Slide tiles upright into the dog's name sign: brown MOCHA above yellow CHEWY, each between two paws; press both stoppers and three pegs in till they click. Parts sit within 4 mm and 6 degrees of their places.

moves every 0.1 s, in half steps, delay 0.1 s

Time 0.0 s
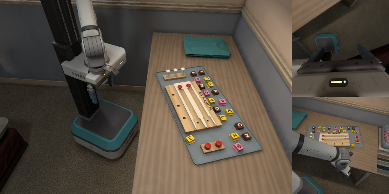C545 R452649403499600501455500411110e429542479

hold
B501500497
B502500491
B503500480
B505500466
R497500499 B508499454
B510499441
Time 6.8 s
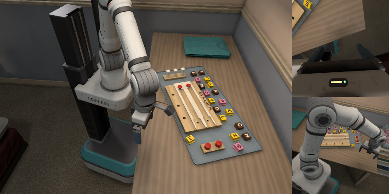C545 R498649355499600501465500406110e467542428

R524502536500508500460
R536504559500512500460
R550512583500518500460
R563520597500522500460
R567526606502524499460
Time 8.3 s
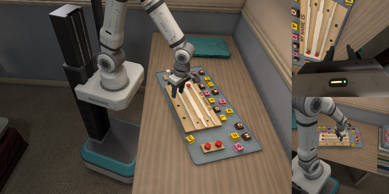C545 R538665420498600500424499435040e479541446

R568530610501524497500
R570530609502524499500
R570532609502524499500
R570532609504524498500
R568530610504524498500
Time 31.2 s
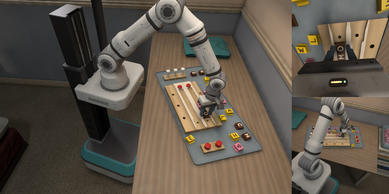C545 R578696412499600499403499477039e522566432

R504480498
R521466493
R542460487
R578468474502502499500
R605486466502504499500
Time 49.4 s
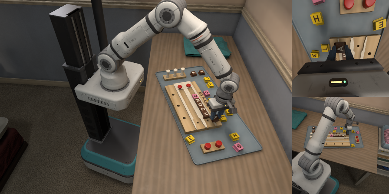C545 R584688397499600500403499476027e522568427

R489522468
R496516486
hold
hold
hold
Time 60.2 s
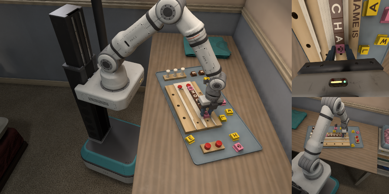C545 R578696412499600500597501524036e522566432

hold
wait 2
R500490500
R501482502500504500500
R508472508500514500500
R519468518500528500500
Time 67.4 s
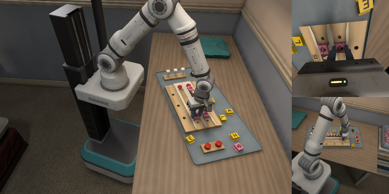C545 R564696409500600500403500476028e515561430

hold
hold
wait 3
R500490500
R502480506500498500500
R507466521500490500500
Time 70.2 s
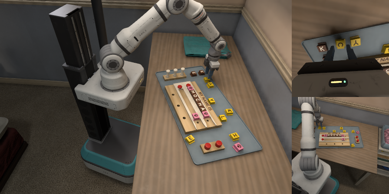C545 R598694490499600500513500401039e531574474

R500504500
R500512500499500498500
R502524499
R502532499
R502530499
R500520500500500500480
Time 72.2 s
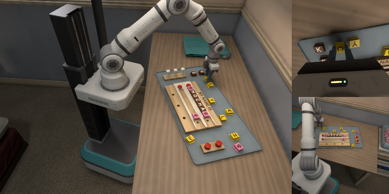C545 R598695488501600499517499401027e532575474

R472458397498452501500
R465478376498442501500
R464492368499438503500
R462498364498438501500
R462500364498436501500
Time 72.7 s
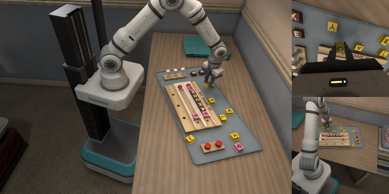C545 R590688460500600500558500419027e524564460

R460500365498436501500
R462500364498436501500
R462500364498436501500
R462500364498434501500
R462500364498434501500
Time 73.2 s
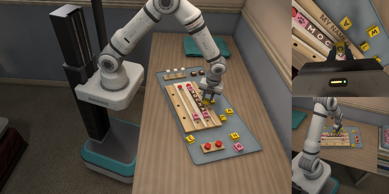C545 R580688426500600500593501462027e519561442

R462500364498436501500
R463500370497440499500
R465504382497444499500
R474512409498456501500
R482522438498470501500
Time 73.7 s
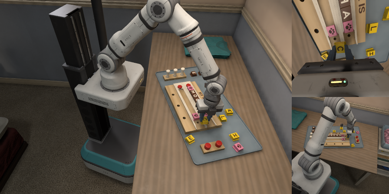C545 R570688394500600500599500514027e514562426

R493522468498484501500
R497516488
hold
hold
hold
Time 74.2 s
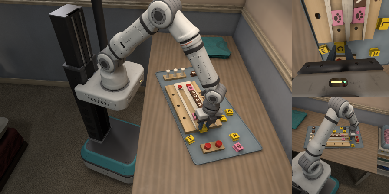C545 R569692388499600499597501523027e515565421

R499502503
R499508503503498501500
R498514510
R497520519
R492518532
R489510540
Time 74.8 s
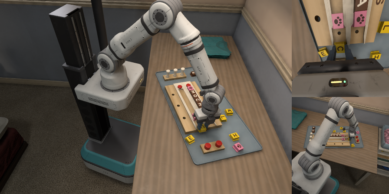C545 R568695391499600500597501524027e516566420

R488504544
R489504546
R489504546
R487504547
R488502544
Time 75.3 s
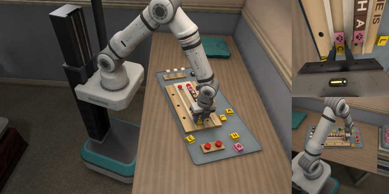C545 R566696402499600500597501524027e516563426

R490502539
R494502526
R495500515500500500512
R499500507
hold
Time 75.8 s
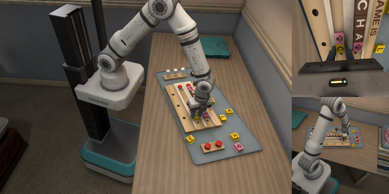C545 R564696409499600500597501524033e515561430

hold
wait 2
R500492500
R504482498500504500500
R514472492500514500500
R528468484500526500500
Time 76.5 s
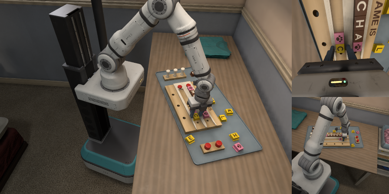C545 R564694409499600500597501523039e515561430

R548476471500546500500
R565490459500564500500
R579498451500578500500
R587500448500582500500
R589500449500584500500
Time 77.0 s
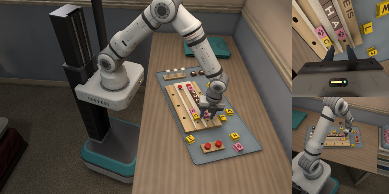C545 R577690401499600500598501480039e519565427

R589500449500584500500
R587502448499584498500
R585504449499582498500
R575514455500574500500
R561522464500560500500
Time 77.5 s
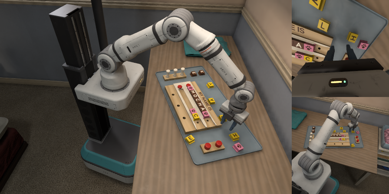C545 R599690388499600500559501420039e530580421

R538522477499538498500
R521514487499520498500
R507506495499508498500
hold
hold
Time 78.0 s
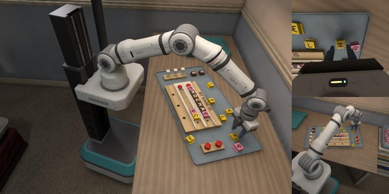C545 R609694382499600501531501405039e536591417

hold
hold
R500504500
R500512500
R500524500
R500532500
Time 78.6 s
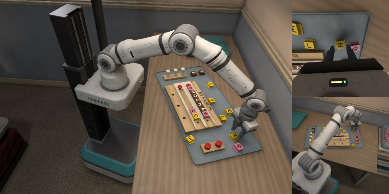C545 R609695382500600500531500405039e536591417

R500528500
R500518500498500501480
R500510500
hold
hold
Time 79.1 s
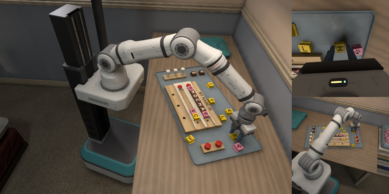C545 R609701382499600500531500405036e537594417

hold
hold
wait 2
R494490502500496500500
R488478503500488500500
R471454504500470500500
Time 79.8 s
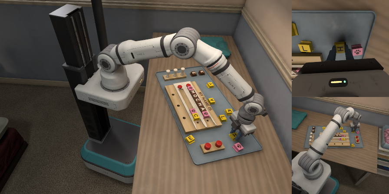C545 R608700382499600500533500406027e537594417

R453440507500450500500
R433446511500428500500
R419466513501414502500
R414486512501408502500
R414496512501406502500
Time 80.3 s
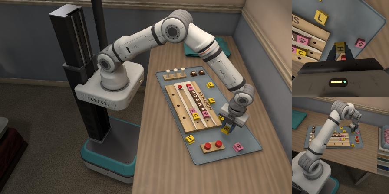C545 R593690385500600500578500437027e528578419

R412500513500406500500
R416502512500408500500
R424506510500420500500
R439512509500434500500
R461514506500456500500
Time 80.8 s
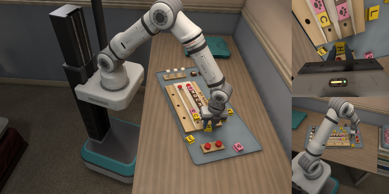C545 R573690388500600500600500508027e517566420

R479512502498476501500
hold
R498502501500498500500
hold
hold
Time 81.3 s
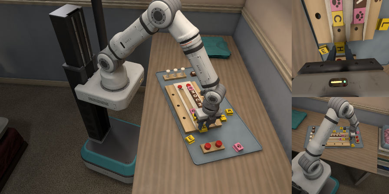C545 R569692388500600500597500524027e515565420

hold
R500502500
R499506503
R498514510
R495520519
R494518531
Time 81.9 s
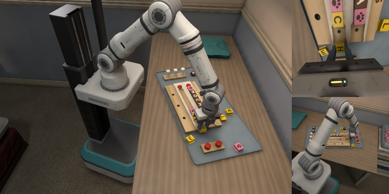C545 R569694390500600500597500524027e516565420

R490512539
R489504546
R487504547
R489504546
R489504546
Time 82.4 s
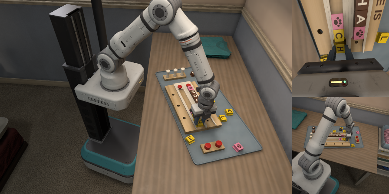C545 R566696399500600500597500524027e516564425

R490502543
R490502539
R494502526
R497500514501500502512
R499500507
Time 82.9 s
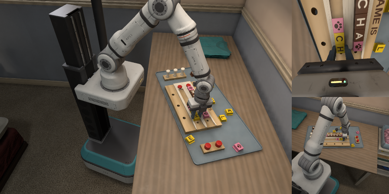C545 R564696408500600500597500524027e515561430

R499500503
hold
hold
hold
R500492500
R499482498500502500500
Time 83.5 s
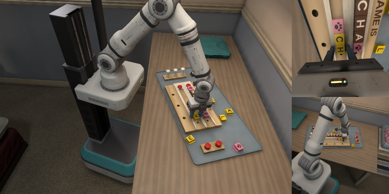C545 R564696409499600500597501524039e516561430

R495470489500514500500
R492466475500528500500
R484476457500550500500
R480490441500568500500
R475498430500584500500
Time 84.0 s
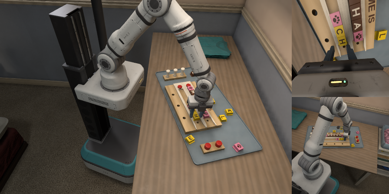C545 R562690403499600500600501499039e511558429

R473500425500590500500
R472500423500590500500
R473504425500588500500
R476514434500578500500
R482522447501564502500
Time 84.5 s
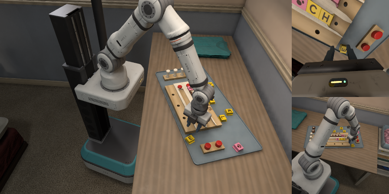C545 R555691384500600501571501429039e508560420

R488520466501540502500
R492514482498522501500
R497506493
hold
R500500500500500500500
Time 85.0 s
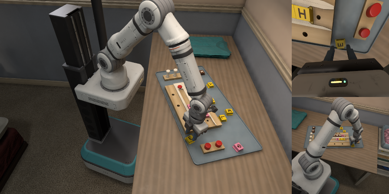C545 R553694378499600500550501413039e508563414

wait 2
R501506502
R503512501
R503524501
R501532502
R499530503
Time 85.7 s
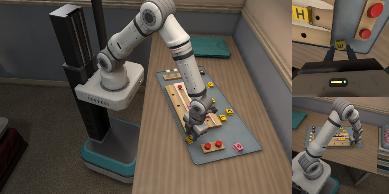C545 R553697378499600500550501413039e509564413

R500518500500500500480
R500508500
R500504500
hold
hold
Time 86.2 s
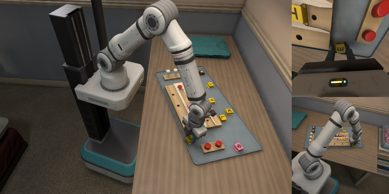C545 R553701378499600501550501413028e511567411

hold
hold
R500490500500504500500
R503478503500512500500
R509458507500530500500
R515448511500552500500
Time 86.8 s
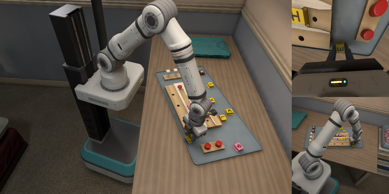C545 R553699379499600501545501411027e511566412

R523454512500572500500
R527474517500586500500
R527490519500594500500
R527498519500596500500
R527500519500596500500
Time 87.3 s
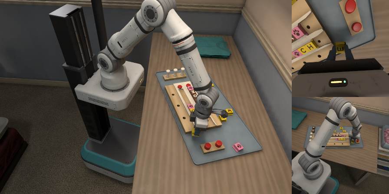C545 R559691382499600500478500403027e510562417

R529500518500596500500
R529500518500596500500
R527500517501594497500
R522504517501582497500
R519506514500566500500
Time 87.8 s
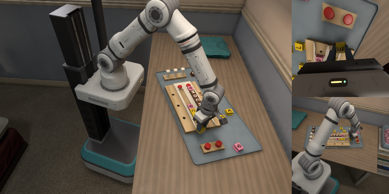C545 R566691387499600500413500450027e513564420

R515506509500544500500
R508504503500524500500
R500502500
R500502500500502500500
hold
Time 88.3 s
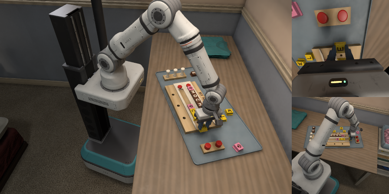C545 R569692388499600500403499476027e515565420

R500500500
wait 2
R500502500
R499506503
R498514510
R495518519
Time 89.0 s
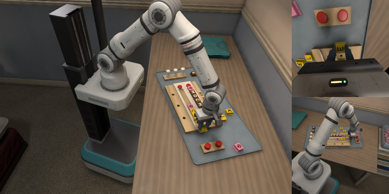C545 R569693389499600500403499476027e516565420

R491516530
R490510539
R488504544
R489504546
R489504546
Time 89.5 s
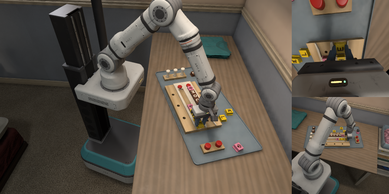C545 R567696397500600500403500476027e516565423

R487504547
R488502544500500500500
R490502539
R494500526
R497500514500500500512
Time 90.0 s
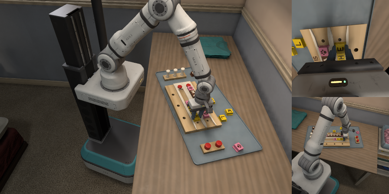C545 R564696408500600500403500476027e515562429

R498500505
R499500503
hold
hold
hold
R500490500
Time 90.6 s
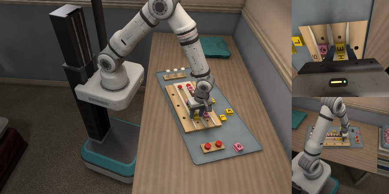C545 R564696409500600500403499476039e515561430

R504478500500498500500
R518460506500486500500
R537450510500468500500
R569458519500444500500
R595476525501424502500
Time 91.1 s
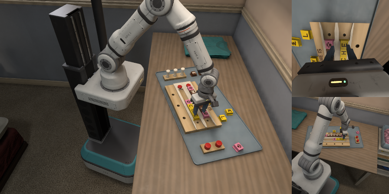C545 R569688410500600500408500462039e513559432

R613494530501408502500
R618500533500402500500
R621506534502400499500
R618512533502402499500
R606528529502412499500
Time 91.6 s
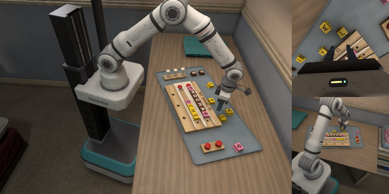C545 R598687418498600500464500407039e526569436

R586538522499430498500
R555536516499454498500
R527524508499476498500
R510510502501490497500
hold
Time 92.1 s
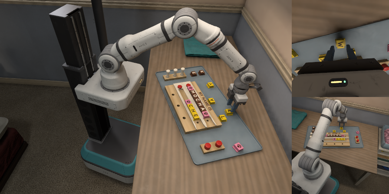C545 R613694422499600500509500400039e538584438

hold
hold
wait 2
R500504500
R500510500
R500524500498500501500
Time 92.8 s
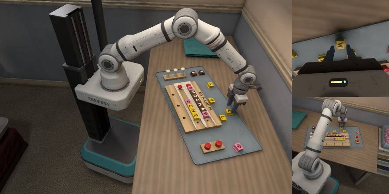C545 R614695422499600500510500400039e539584438

R500532500
R500530500
R500518500500500500480
R500508500
R500504500
